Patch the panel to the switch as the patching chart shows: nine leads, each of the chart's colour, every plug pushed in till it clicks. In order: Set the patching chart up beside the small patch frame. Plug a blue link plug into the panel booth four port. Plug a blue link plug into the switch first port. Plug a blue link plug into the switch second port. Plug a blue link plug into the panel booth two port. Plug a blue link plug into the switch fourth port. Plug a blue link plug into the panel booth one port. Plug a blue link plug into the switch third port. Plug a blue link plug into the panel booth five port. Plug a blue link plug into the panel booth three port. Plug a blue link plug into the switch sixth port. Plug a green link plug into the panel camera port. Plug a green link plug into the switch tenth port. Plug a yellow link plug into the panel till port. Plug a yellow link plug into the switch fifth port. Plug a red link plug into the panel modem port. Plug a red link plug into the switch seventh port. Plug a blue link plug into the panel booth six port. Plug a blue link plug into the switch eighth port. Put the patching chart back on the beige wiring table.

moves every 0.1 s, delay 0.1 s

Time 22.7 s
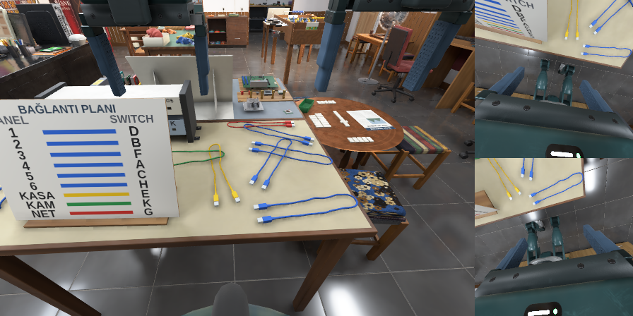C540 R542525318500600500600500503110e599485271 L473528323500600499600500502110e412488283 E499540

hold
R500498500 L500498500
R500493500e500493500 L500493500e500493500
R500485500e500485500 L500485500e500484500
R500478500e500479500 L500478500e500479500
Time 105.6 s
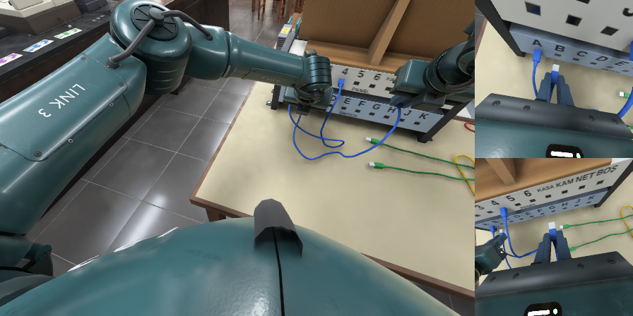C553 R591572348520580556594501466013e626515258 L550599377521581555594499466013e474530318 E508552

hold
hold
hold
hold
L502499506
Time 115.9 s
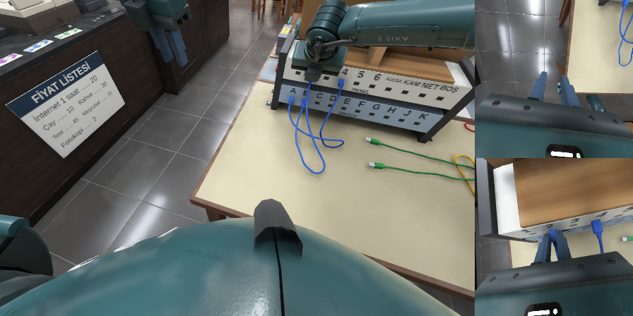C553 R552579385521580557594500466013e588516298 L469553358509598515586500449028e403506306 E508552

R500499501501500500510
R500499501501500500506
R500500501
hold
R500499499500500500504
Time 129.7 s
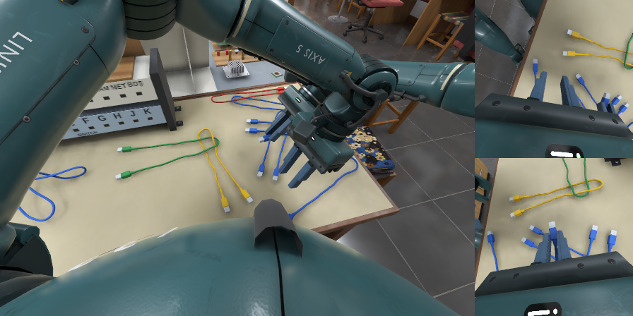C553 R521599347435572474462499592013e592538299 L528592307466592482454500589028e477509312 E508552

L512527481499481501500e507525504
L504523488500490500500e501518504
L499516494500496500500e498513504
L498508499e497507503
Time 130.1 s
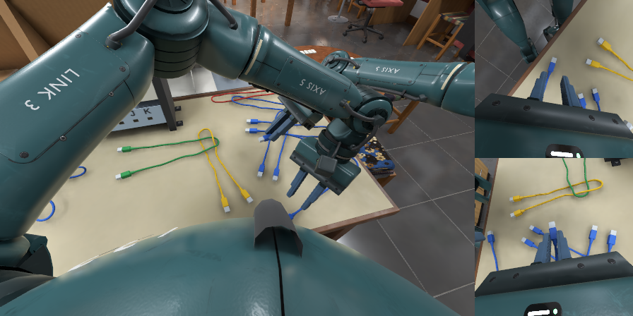C553 R521599347435572474462499592013e593538299 L532602301469591473434500575028e481521313 E508552

Le499502501
hold
hold
L499503498498503503500e503511500
L499508496496505506497e508523499
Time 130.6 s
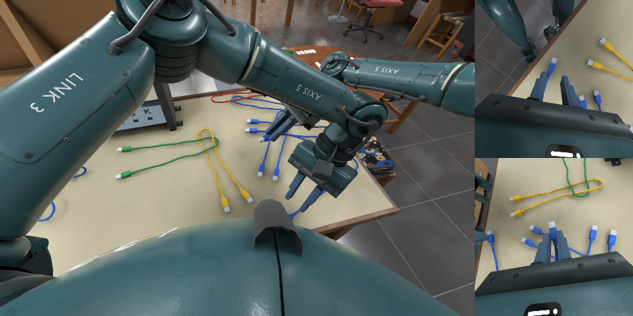C553 R521600347435572474462499592013e593538299 L532603300469591473434500575028e480523314 E508552

L500512495493507509500
L499514495492508510500
L497517494494507508500e516525492
L495519494497504505500e507524496
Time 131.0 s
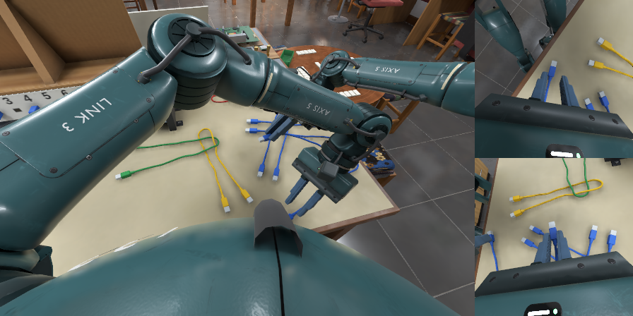C553 R521599347435572474462499592013e593538299 L531607299456584469441500581025e486533312 E508552

L495516496499502503500e499519499
L496511497e499509500
L498506498500500500500
hold
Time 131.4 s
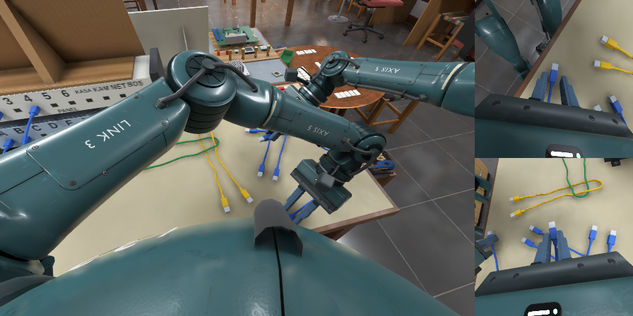C553 R521599347435572474462499592013e593538299 L530614297451581468445499583025e487541311 E508552

L500501500
L500501500500500500475
hold
hold
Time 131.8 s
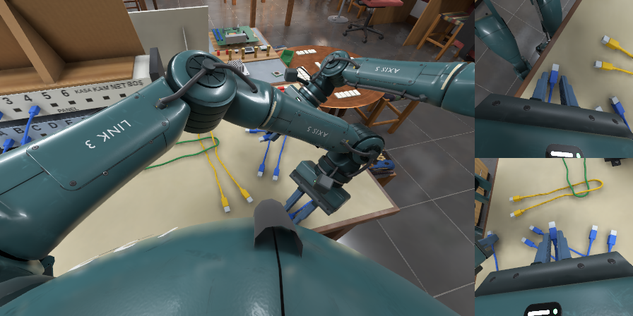C553 R521599347435572474462499592013e593538299 L530614296451581468445500583019e487540311 E508552

hold
hold
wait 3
L499488501
L499473502500501500500
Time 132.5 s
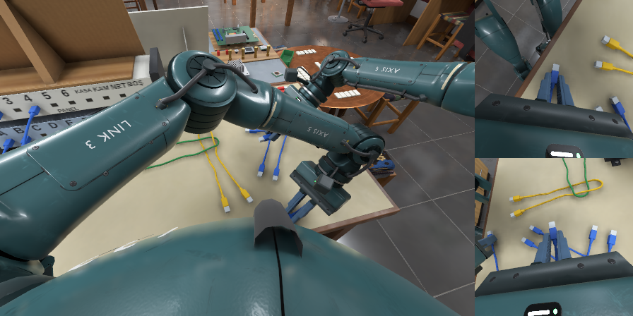C553 R521599347435572474462499592013e593538299 L529614297451581468445500583013e488540311 E508552

L495460505500506499500
L489456508500512500500
R502498498500494499500 L483464513500518501500
R503495496500487499500 L480477516500522501500
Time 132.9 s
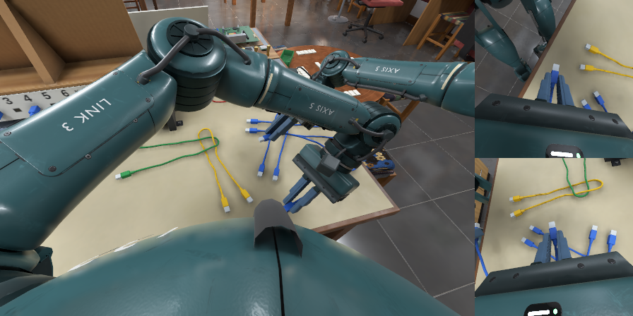C553 R521599347435572474462499592013e593538299 L527599299449582473452500588013e484531313 E508552

R505493494499481500500 L479484519500525501500
R506492492499477500500 L479485519500526500500
R507492492499475500500 L479486519500525500500
R507492492500475499500 L478486519500525501500
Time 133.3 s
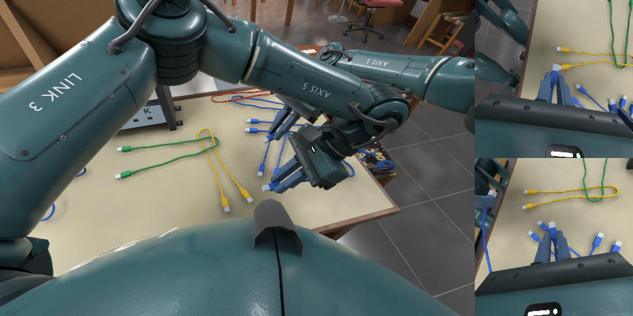C553 R523597345444572458440500580013e586538302 L519591306442581492485499599013e479523314 E508552

R507492492500475499500 L479485519500525501500e483478502
R508491492500475499500 L480485519500525501500e484470498
R508491492499474500500 L479486519500525500500e480471498
R508492492499474500500 L479486519500525500500
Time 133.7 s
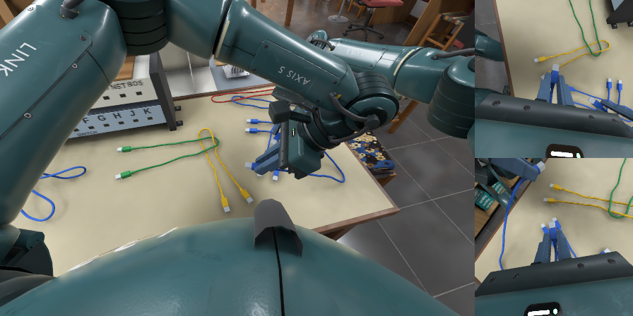C553 R526593341463572441415500553013e574538305 L510585314443581513521500598013e472513315 E508552

R507492492499474500500 L480485519500525500500
R507491492500475499500e479492503 L481485518500525501500
R508492492500475499500 L480486518500525501500
R508492493500475500500 L480486518500525500500
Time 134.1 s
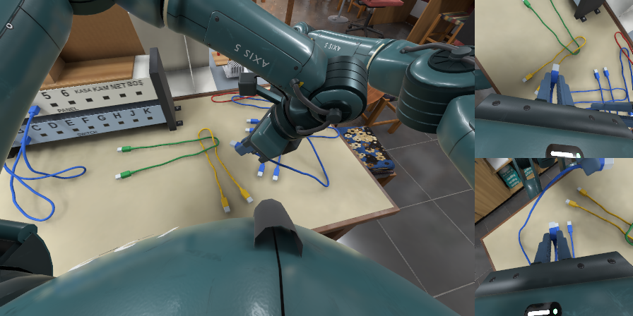C553 R529590338487571431402501519013e564537307 L501579322451581533555500583013e461505316 E508552

R508492494500475500500e480474499 L480486518500524500500
R508491494500475500500e483473498 L481485518500524500500
R508491493500475500500e490478498 L480485518500525500500
R508492493499475500500 L480485518501525500500
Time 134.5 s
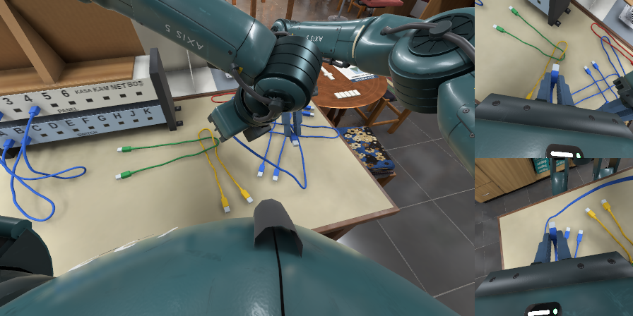C553 R532587335510572431401501486013e557528307 L494574329464581546579500562013e444499315 E508552

R508492494499475500500 L480486518501525501500e447504492
R508491494500474500500 L481485518500525501500
R508491494500474500500 L481486517500525501500
R508491494500475500500 L481485517501525500500
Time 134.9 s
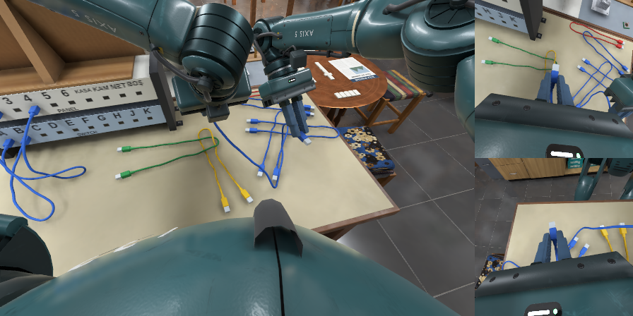C553 R536583332537571441415500447013e556520305 L485567337485581557597500525013e422499311 E508552

R507492494500476500500 L482487515500522500500
R507492494500475500500 L485489513500518500500
R507492494499475500500 L490493509500513500500
R507492494499475500500e503477491 L494495505500508501500
